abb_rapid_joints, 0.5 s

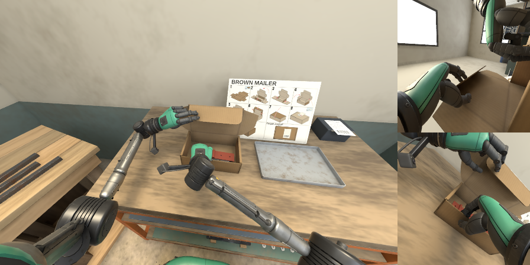R joints 35 11 -61 110 -15 -84 57, 475 66 57, 27 2 -96, 96 9 27, 0, tips 16 39 123, 22 52 125, 7 51 123, -10 43 56, -22 42 51. L joints 37 15 -5 68 124 -79 -129, 595 99 183, 56 -81 -17, 45 47 -76, 40, tips 14 -22 124, 24 -77 125, 6 -77 125, -10 -40 64, -22 -39 58. Torso joints 233. Base. Head 7 34. Camera 148 11 511, 74 11 -67, 13 -99 -2
T_ROB_R: MoveAbsJ [35.3,10.9,-60.5,109.7,-14.8,-84.1,56.8], vmax, fine, tool0;
T_ROB_R: g_MoveTo 0.0;
T_ROB_R: Set_thumb [15.6,38.7,123.3];
T_ROB_R: Set_index [22.0,51.9,125.2];
T_ROB_R: Set_middle [6.7,50.5,123.5];
T_ROB_R: Set_ring [-9.9,43.0,55.6];
T_ROB_R: Set_little [-22.0,42.1,51.1];
T_ROB_L: MoveAbsJ [37.1,15.3,-5.1,67.5,124.1,-78.7,-128.8], vmax, fine, tool0;
T_ROB_L: g_MoveTo 40.1;
T_ROB_L: Set_thumb [14.5,-22.0,123.6];
T_ROB_L: Set_index [23.9,-77.4,125.5];
T_ROB_L: Set_middle [6.1,-77.0,125.1];
T_ROB_L: Set_ring [-9.6,-40.1,63.9];
T_ROB_L: Set_little [-21.6,-39.1,58.0];
Set_torso [233.0];
Set_base [0.0,0.0,0.0];
Set_head [7.4,34.1];

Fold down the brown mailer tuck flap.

T_ROB_R: MoveAbsJ [35.4,10.7,-60.6,109.8,-14.8,-84.4,56.7], vmax, fine, tool0;
T_ROB_R: Set_thumb [16.3,60.4,113.5];
T_ROB_R: Set_index [19.5,37.7,118.0];
T_ROB_R: Set_middle [5.4,40.7,117.5];
T_ROB_R: Set_ring [-10.0,43.3,55.3];
T_ROB_R: Set_little [-21.6,42.1,51.3];
T_ROB_L: MoveAbsJ [41.5,16.2,-6.5,67.0,128.2,-79.7,-115.1], vmax, fine, tool0;
T_ROB_L: g_MoveTo 44.9;
T_ROB_L: Set_thumb [15.5,-16.6,124.1];
T_ROB_L: Set_index [23.8,-75.2,124.6];
T_ROB_L: Set_middle [6.2,-76.9,125.1];
T_ROB_L: Set_ring [-9.6,-40.1,66.1];
T_ROB_L: Set_little [-21.5,-39.1,60.0];
Set_base [0.0,0.1,0.0];
Set_head [7.3,34.1];
